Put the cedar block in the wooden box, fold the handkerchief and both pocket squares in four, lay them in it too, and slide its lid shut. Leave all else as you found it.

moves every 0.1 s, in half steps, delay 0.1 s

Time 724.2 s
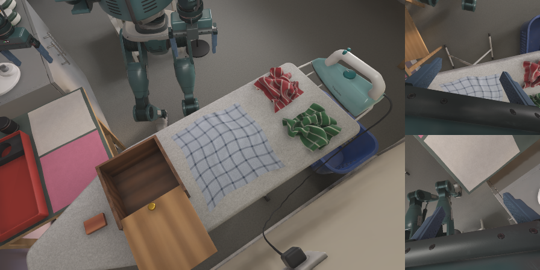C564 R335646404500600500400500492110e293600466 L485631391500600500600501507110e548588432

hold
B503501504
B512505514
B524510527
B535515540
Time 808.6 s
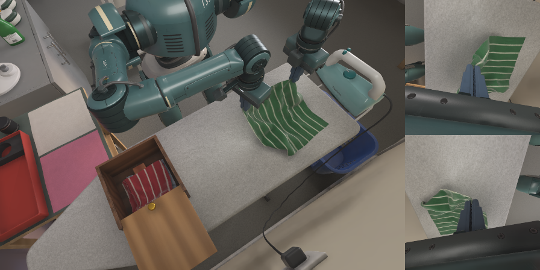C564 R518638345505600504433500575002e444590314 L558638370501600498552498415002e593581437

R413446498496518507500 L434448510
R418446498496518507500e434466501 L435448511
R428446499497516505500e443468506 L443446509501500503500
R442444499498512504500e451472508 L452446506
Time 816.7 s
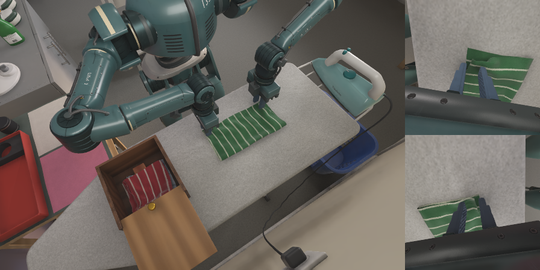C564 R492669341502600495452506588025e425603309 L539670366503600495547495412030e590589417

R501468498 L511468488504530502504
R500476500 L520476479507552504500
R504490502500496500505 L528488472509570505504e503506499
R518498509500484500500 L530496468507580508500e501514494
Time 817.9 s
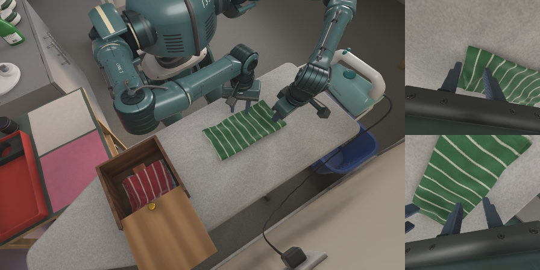C564 R527663359504599488400504502038e465600321 L555667349490599512416498446041e590599411

R592502548490418506503 L503520499499510502500
R575510537493434505500 L497512501
R555520524494452503500
R529524509497474501500
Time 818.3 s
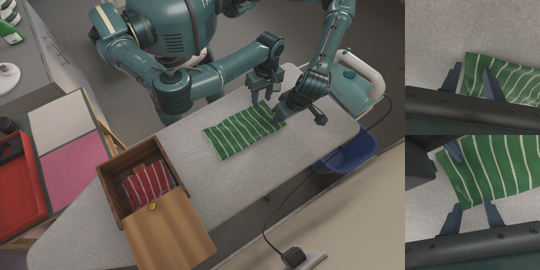C564 R543666367505599485411498454041e480602332 L555670349490599512413498450041e590600410

R512520499498490499500
R504512497
hold
hold
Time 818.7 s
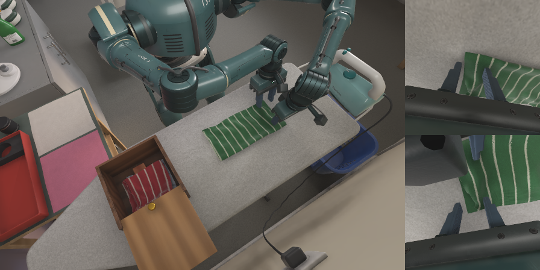C564 R545668367506599485414498450041e481604333 L555670349490599512414498450041e590600411

hold
R503502499 L507502499
R507504499502498501500 L515504497500498500500
R507510499 L517510498
R504518497 L509518500501498498500
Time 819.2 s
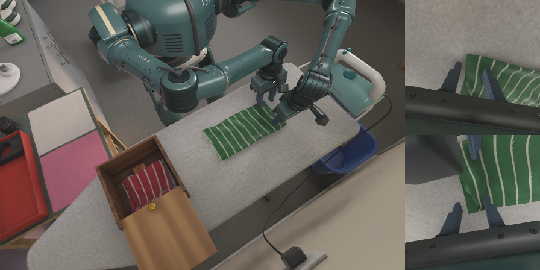C564 R546669367506599485414498449041e481605333 L557670349490599512414498449041e590601411

R502522496 L501524503
R502522496 L496522503
R502518496 L497518501
R501512498 L497516501
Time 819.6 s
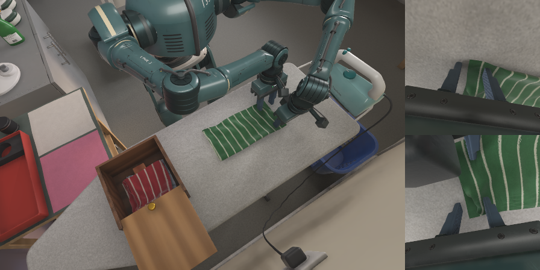C564 R546673366506599485414498449041e481607333 L558674349491599512414498449040e590603411

L499512502502500501500
L499510502
R501508498
hold
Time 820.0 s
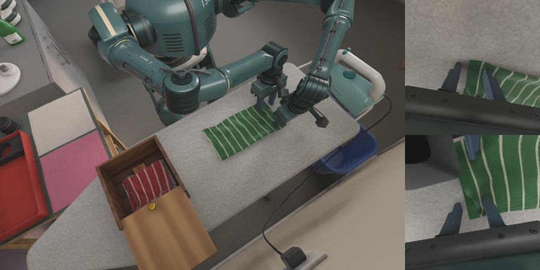C564 R546673366506599485414497449041e482607334 L558674349490599512414498448040e590603411

hold
R496508495500498500484 L495508497501500503485
R492508494498498504474 L491508495500500504475
R492508494498500504500 L489508494498500504500
R494508495498500504490 L491508495498500504478
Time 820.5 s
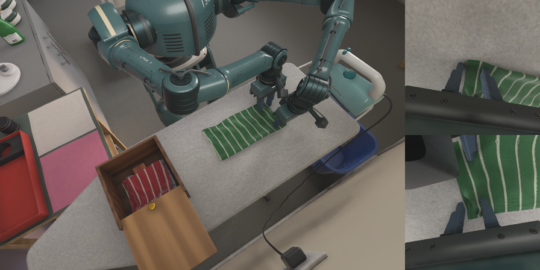C564 R545673365504599484414495448021e481606333 L556674348488599511415495448025e590604411

R492508494498500504492 L493508496500500504500
R489508492497500505492 L493510496500500504494
R489510492498500504493 L490510493498500504500
R489512492 L489510492
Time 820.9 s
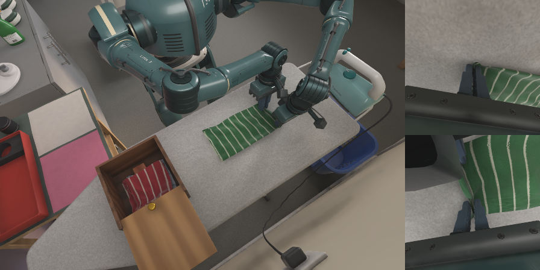C564 R543673364501598482415492449005e481606333 L554674348486598510415492448004e590604411

hold
R493512496
R495510497
R493508496501500503500 L496506495
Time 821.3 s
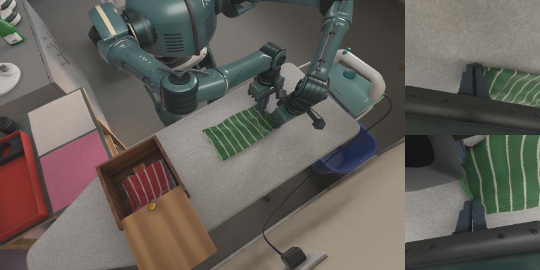C564 R543673364502598482415492449005e480606332 L554674347485598509415492448004e590604410

R489498494 L490496493
R484484492 L485480490
R474460484 L476458485500502500500
R464442479501502498495 L465440477e480468474
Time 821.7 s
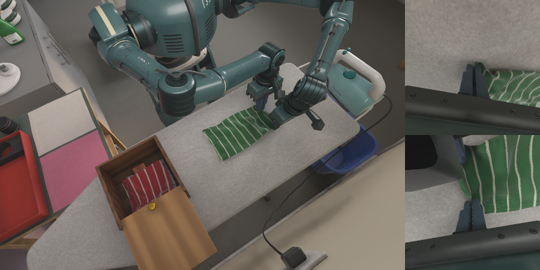C564 R539669362501598482415492449003e477603330 L550669345485598510414492449003e589603408

R450434470 L451432468e471462465
R441434462 L441432462501500498500e462466455
R434444459503500499500 L434442459501502498500e454470449
R433456460 L433456460
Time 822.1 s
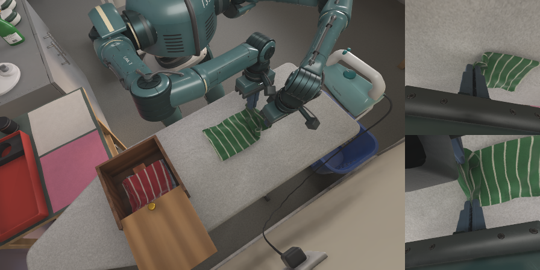C564 R527655354503599483414494449003e464595321 L538655338486598510414493450003e581595399

R446474469 L447474468
R465488480 L465488480500500500500
R485496490 L485496490
R495500497500502500500
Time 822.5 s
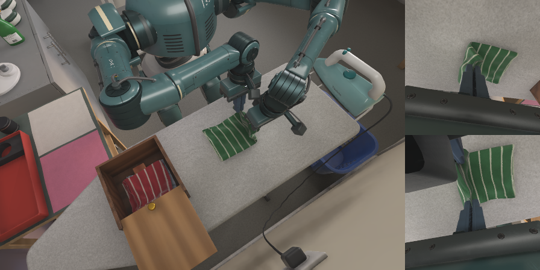C564 R519651350503599484414494449003e455593317 L529651333486598511414493450003e575594393

L500500500500500500500
hold
R498500499 L498502499
R489502494 L490504493501500498500
R476508485501500498500 L476508485
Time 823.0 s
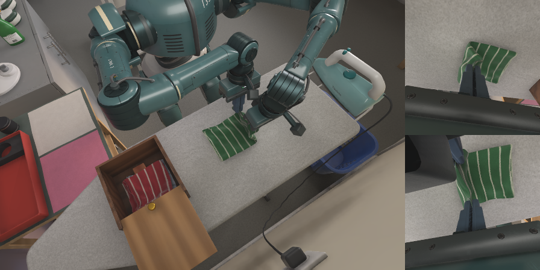C564 R518651349503599484414494450003e453594317 L529652333486598511414493450003e574594392

R458518476502498496500 L457518475502500496500
R446528469502498496500 L445528467501498494500e447508454
R442540468504500497500 L443540466501498494500e443512454
R448548470504500497500 L449548469502498496500e445522458
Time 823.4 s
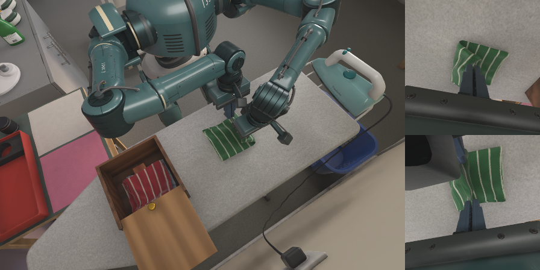C564 R509656344505599485414497449003e440598312 L519656327489599512414497449003e563596383

R455550474 L456552472502500496500
R461548480501500498500 L463550476
R468540483 L471544482499500497500
R477534488 L476536485
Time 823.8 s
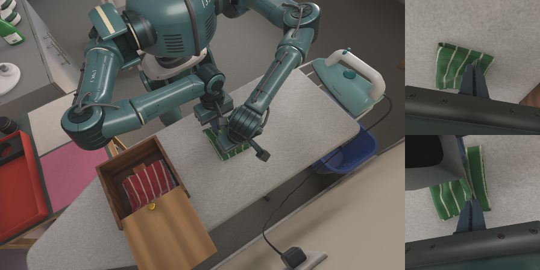C564 R499667339507599486414499449003e430604309 L510667322491599514414500449003e554603377

R484524492 L483524489
R489516494 L492516494
L497508496
R497502501
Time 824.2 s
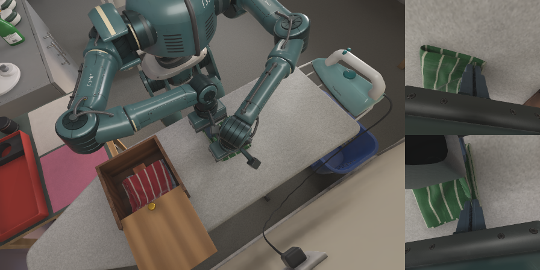C564 R496671337507599486414499449003e427606309 L507672320492599513414500449003e551605375

L500504500
hold
R500500500501498498521 L500502500500500500521
R500498500
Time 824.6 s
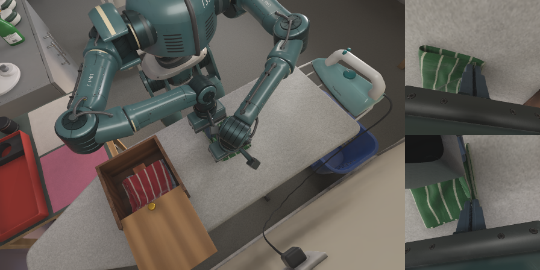C564 R496671337507599486414499449004e426606309 L506672320492599513414500449003e551605375

R500496500500500500500 L500498500
R500494500 L500494500
R501492498 L500490500500500500504
R501486498 L502486501
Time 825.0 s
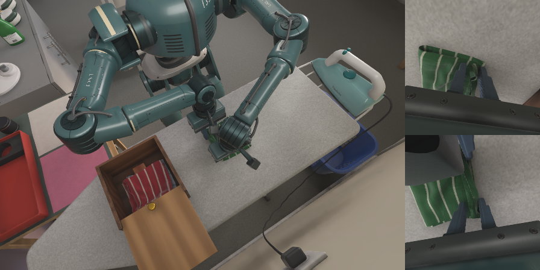C564 R496670337508599487414500448024e426605309 L506671320492599513414500449027e551605375

R500480500 L504476505501496498514e504482505
R500474500 L519460519499480497500e527464517
R500470500 L537450537500462496518e550452530
R502478501 L559446560500442491500e575444555
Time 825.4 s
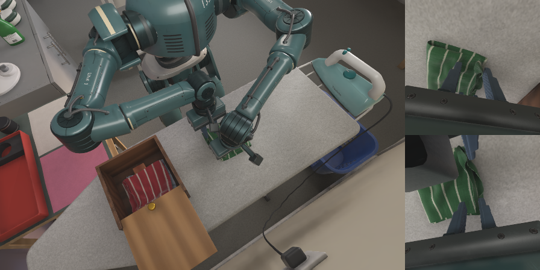C564 R496666337508599487414500448024e426602309 L509664322492599512420501440046e557598379

R503490499500504500509 L575448577499426488517e585440571
R507496495503518499500 L584450585499416488500e585440587
R515498490505534498510 L587452588500412491516e579444600
R524502483510554498500 L586452590500412491500e570448609
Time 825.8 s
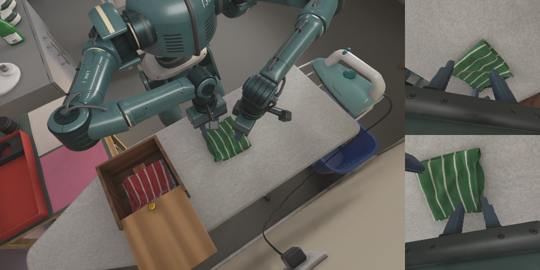C564 R497663336507599487410501456037e427602309 L526653339495600508464505407072e575585397

R534502477513572498506 L586450590498412490504e560454615
R538500475513584498500 L589450589498412490500e551462619
R538500475512586499500 L589452589499412493500e540472622
R538500475511586501500e532498503 L584454585498416495500e530482620
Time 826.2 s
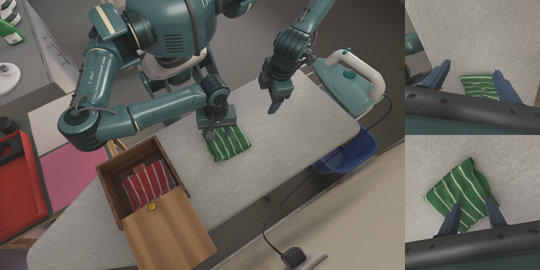C564 R505663331503600494402504519045e433603310 L548641360498600502537503407080e587577424

R539500473509588500500 L576458578498422495500
R539502473509586500500 L559468560500440496500
R535506476508580502503 L539480538499462497500
R525516482507562504500 L520490517501482498500
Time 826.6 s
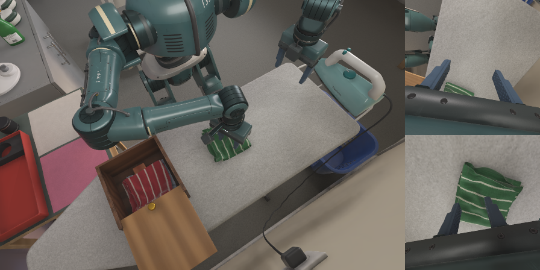C564 R513663326500600500427500569045e440604311 L560635372499600500572501431080e591577443

R517526489504542502500 L506496505501494498500
R510528494502522501500
R504522497500508500500
R500512500
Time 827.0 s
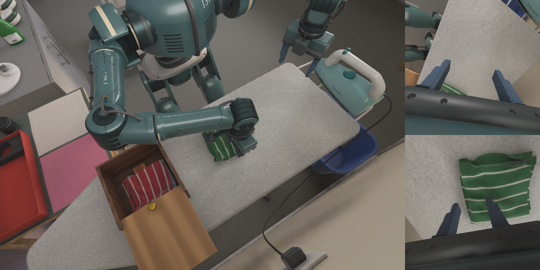C564 R516668323499600503449497586048e443607311 L561634374500600500576500435080e591577443

hold
hold
hold
R497502496500502500500
R493508492500504500500
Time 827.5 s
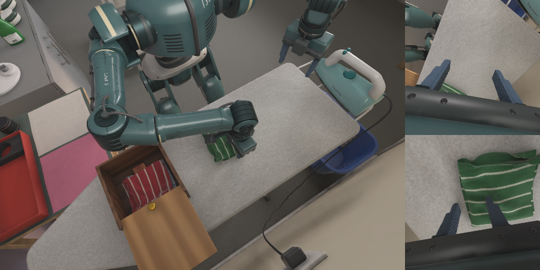C564 R516669323499600503449497586048e443607311 L561634374500600500576500435080e591577443

R494516495
R498522499500502500500
R499524502
R499522502
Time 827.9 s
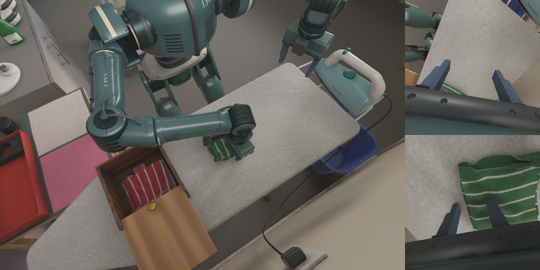C564 R515673323499600503451497587048e442609311 L561634374500600500576500435080e591577443

R498516499
R498514499
R498510499 L503502499
hold
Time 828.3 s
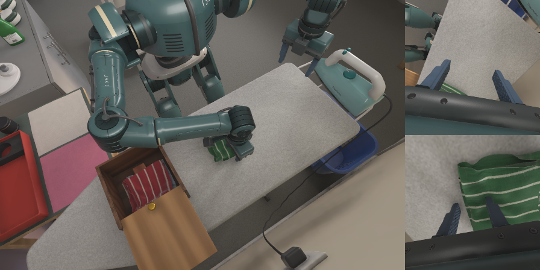C564 R515673323499600503451497587048e442609311 L561634374500600500576500435080e591577443

hold
hold
R495508504501500503482
R493508510503500504470
R493510514504500502500
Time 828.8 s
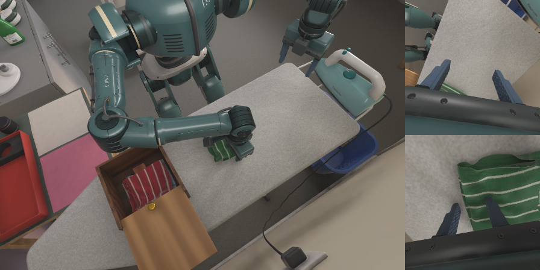C564 R515673323498600504451496587040e442609311 L562634374500600500576500435080e591577443

R490510515504500502472
R491510513505500503500
R493510510507500504491
R492510511507500504495
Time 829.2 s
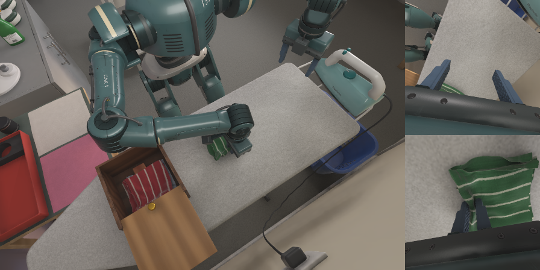C564 R514673326497600507451493587009e442610311 L562634374500600500576500435080e591577443

R490510515504500505495
hold
hold
hold
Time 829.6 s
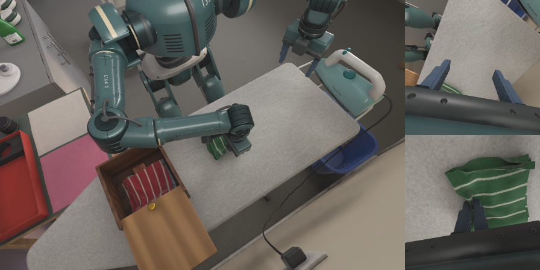C564 R513673327495600509452490587007e442610310 L562634374500600500576500435080e591577443

R496506507
R495494509
R494478512
R494458512
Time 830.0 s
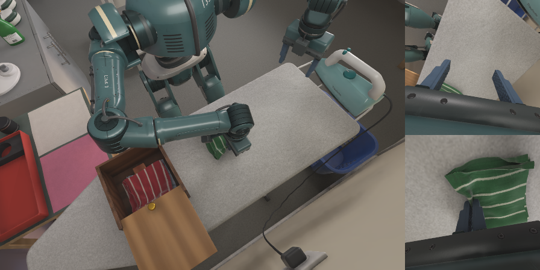C564 R512672328495599509452489587004e441609310 L562634374500600500576500435080e591577443

R493448514
R494456512
R496470507
R497486505
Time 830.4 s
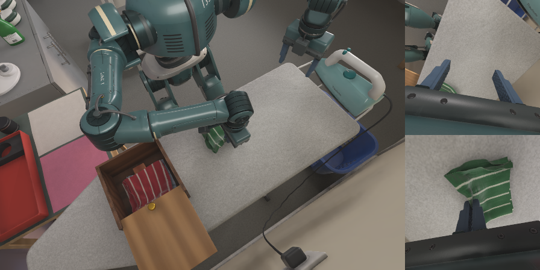C564 R511663331495599509451490587004e440605311 L562634374500600500576500435080e591577443

hold
hold
hold
R498486504498500499500
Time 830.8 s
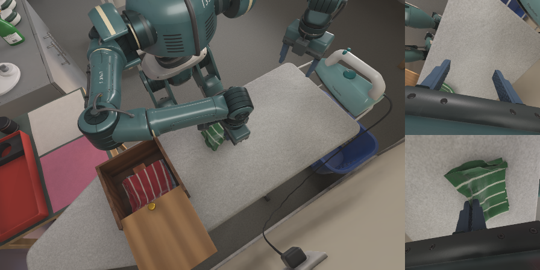C564 R510662331495599509451489587004e440604311 L562634374500600500576500435080e591577443

R495468509
R489442517497500496500
R483424520496498495500
R471416512493498496500
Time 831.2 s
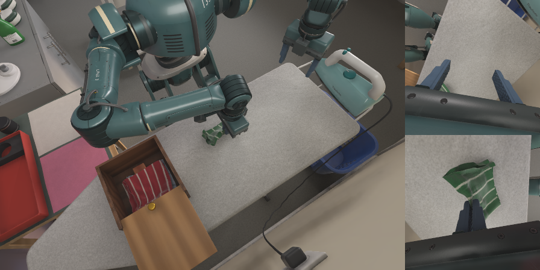C564 R508650334497600507451493587004e437598311 L562634374500600500576500435080e591577443

R458416498495498497500
R440420480496498498500e435458504
R428426465496498498500e423468505
R422430455496498498500e418482507
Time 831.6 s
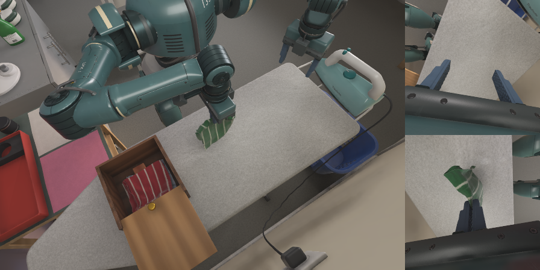C564 R496633331499600503449497586004e424590312 L562634374500600500576500435080e591577443

R427434450496498498500e423486509
R438442445
R454452445497500501500e456486511
R472468454e473478513
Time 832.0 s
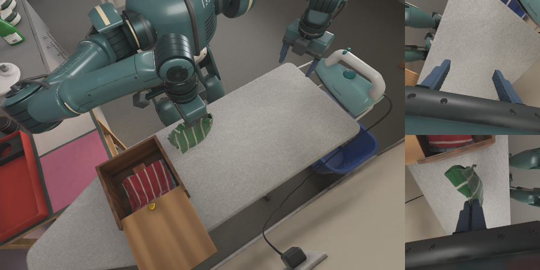C564 R482620320501600501448500586004e410587314 L561634374500600500576500435080e591577443

R488482467
R498492483 L500500500
hold
hold
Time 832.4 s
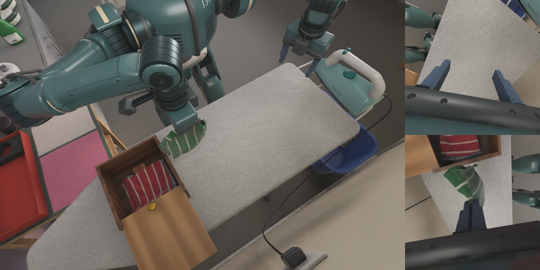C564 R481617316500600500448500586004e409585315 L561634374500600500576500435080e591577443

R500500500
hold
B499497500
B498492500
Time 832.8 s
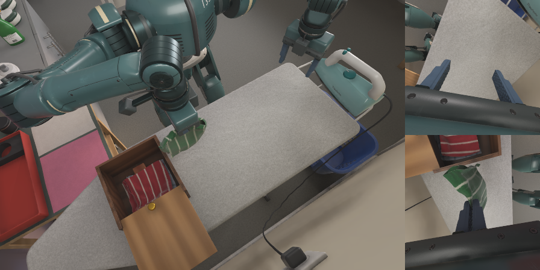C564 R480617315500600500448500586004e409585315 L561634374500600500576500435080e591577443

B497485500
B496479500
B495474500
B494471500
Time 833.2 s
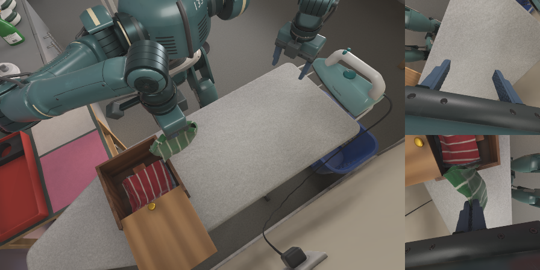C564 R472617312500600500448500586004e401585312 L553634371500600500576500435080e583577440

B494468500
B493466500
B493465500
B493466500
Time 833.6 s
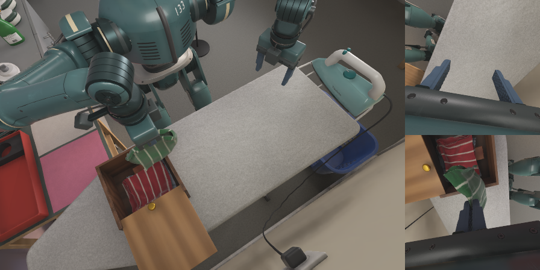C564 R458617307500600500448500586004e387585307 L539634365500600500576500435080e569577435

B493468500
B494472500
B495476499
B496480499
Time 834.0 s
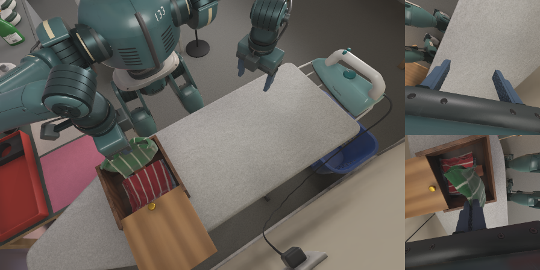C564 R446617303500600500449500586004e374585302 L527634361500600500576500435080e557577430

B497486500
B499492501
hold
hold
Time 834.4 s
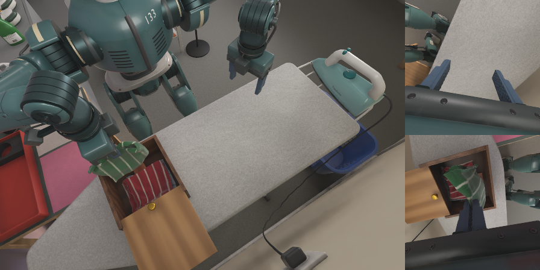C564 R442617301500600500448500586004e370585301 L523634359500600500576500435080e552577429

hold
hold
hold
R499514502
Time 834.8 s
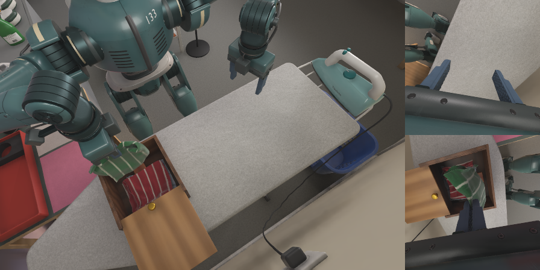C564 R442617301500600500448500586004e371585301 L523634359500600500576500435080e553577429

R500532504
R499556506
R499572506
R499578502
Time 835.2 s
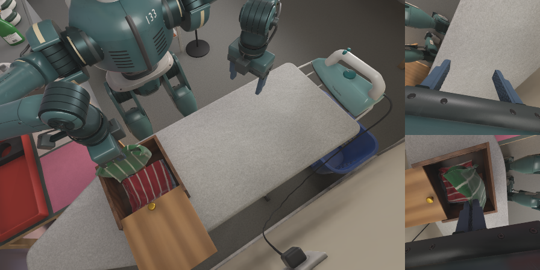C564 R442628302500600500449500586004e369590300 L523634359500600500576500435080e553577429

R502576496
R509564482
R518552471498500499500
R522548466493500496500e512512495
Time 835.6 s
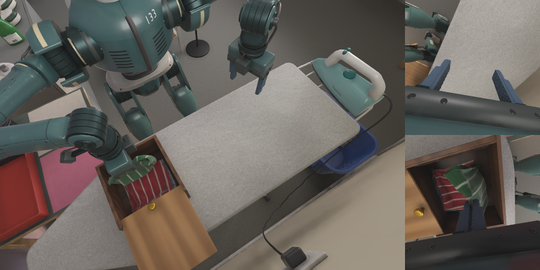C564 R444643299500600500449500586004e369597298 L523634359500600500576500435080e553577429

R520546465488500494500
R519546467484500492500
R518546469483500489500
R517540473483498489500
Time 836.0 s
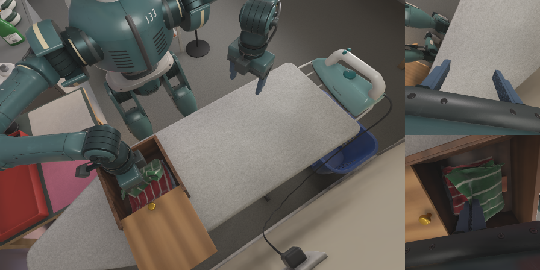C564 R449653292506599490449512585004e370600297 L523634359500600500576500435080e553577429

R515532476485500490500
R511524483488500494500
R506516488493500496500
hold
